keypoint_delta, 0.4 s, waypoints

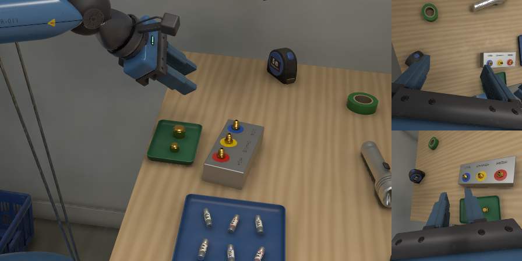R 17 505 986, 70 63 34, 3 45 -89, 30. L 185 404 1180, 31 92 -25, -48 -7 -87, 94. Camera 654, 3 53 85, 100 -7 0

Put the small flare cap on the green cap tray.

done
